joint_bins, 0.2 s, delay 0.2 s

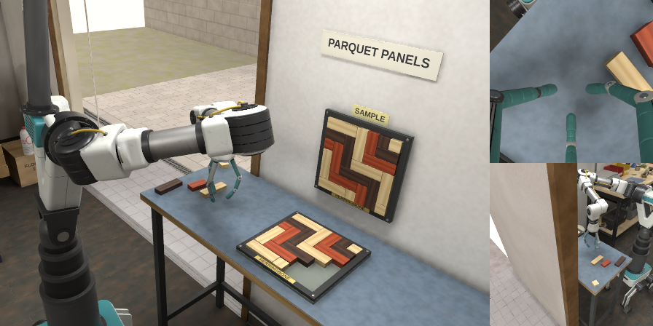R joints 118 42 -114 128 98 -70 55, 491 -106 55, -1 6 -100, 90 44 1, 48, tips 0 -30 199, 27 15 199, -27 15 200. Torso joints 264. Base. Camera -162 -1114 797, 53 71 -46, 81 -58 5

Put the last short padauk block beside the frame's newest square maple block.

123 102 131 112 129 127 130 70 128 128 128 128 128 128 128 128 128 129 128 128 128
